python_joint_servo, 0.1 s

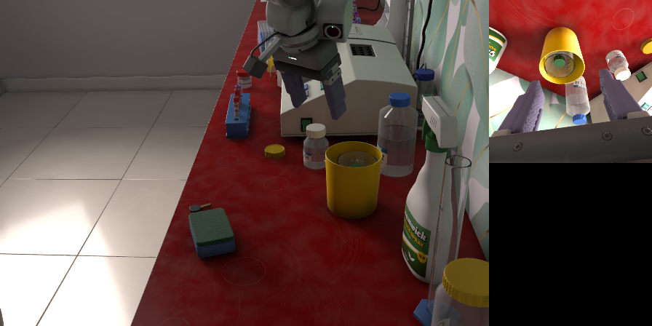R joints 7 52 4 73 1 36 -12, 710 -44 226, 34 4 -94, -11 99 0, 70. Torso joints 216. Camera 94 -654 594, 53 70 -48, 78 -62 -6
arm.servo_j([0.129, 0.907, 0.076, 1.273, 0.012, 0.623, -0.212])
arm.gripper.move(0.070)
torso.move(0.216)

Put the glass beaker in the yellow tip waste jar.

finish()
